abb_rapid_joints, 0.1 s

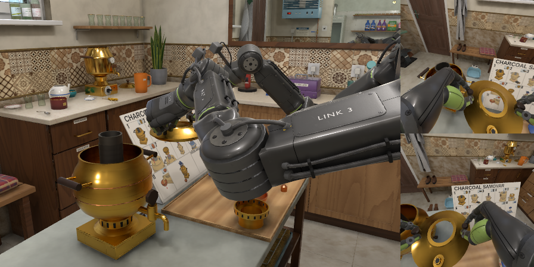R joints 39 29 -17 109 24 -91 71, 582 -229 1045, 31 44 -84, 80 -60 -2, 4, tips 15 33 124, 16 60 125, 7 45 63, -10 43 56, -22 42 51. L joints 68 9 -67 84 27 -70 103, 609 -100 1042, 22 -60 -77, -94 -34 0, 4, tips 15 -34 124, 15 -61 125, 7 -45 63, -10 -43 56, -22 -42 51. Torso joints 462. Base. Camera 250 688 1279, 30 -91 -28, -95 -32 0
T_ROB_R: MoveAbsJ [38.6,29.3,-16.9,108.6,24.4,-90.7,71.2], vmax, fine, tool0;
T_ROB_R: g_MoveTo 4.2;
T_ROB_R: Set_thumb [15.0,33.3,123.7];
T_ROB_R: Set_index [15.6,59.9,124.8];
T_ROB_R: Set_middle [6.7,45.0,62.9];
T_ROB_R: Set_ring [-9.9,42.9,55.8];
T_ROB_R: Set_little [-21.8,41.5,51.0];
T_ROB_L: MoveAbsJ [68.4,8.9,-67.5,84.4,27.4,-69.6,103.3], vmax, fine, tool0;
T_ROB_L: g_MoveTo 3.7;
T_ROB_L: Set_thumb [14.6,-34.1,124.0];
T_ROB_L: Set_index [15.5,-60.7,125.3];
T_ROB_L: Set_middle [6.6,-45.0,62.9];
T_ROB_L: Set_ring [-9.9,-42.7,55.7];
T_ROB_L: Set_little [-21.9,-41.8,50.7];
Set_torso [461.5];
Set_base [0.0,0.0,0.0];

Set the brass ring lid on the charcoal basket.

T_ROB_R: MoveAbsJ [46.7,24.2,-20.9,104.5,21.5,-95.0,73.1], vmax, fine, tool0;
T_ROB_R: g_MoveTo 0.0;
T_ROB_R: Set_thumb [17.1,45.0,120.3];
T_ROB_R: Set_index [17.1,47.9,120.8];
T_ROB_R: Set_middle [6.7,45.1,62.9];
T_ROB_R: Set_ring [-10.0,42.3,56.0];
T_ROB_R: Set_little [-21.4,41.5,51.0];
T_ROB_L: MoveAbsJ [72.3,12.4,-65.3,83.0,34.2,-68.4,97.9], vmax, fine, tool0;
T_ROB_L: g_MoveTo 0.0;
T_ROB_L: Set_thumb [16.7,-47.3,119.9];
T_ROB_L: Set_index [17.5,-47.4,121.0];
T_ROB_L: Set_ring [-10.2,-42.0,56.0];
T_ROB_L: Set_little [-21.5,-41.8,50.6];
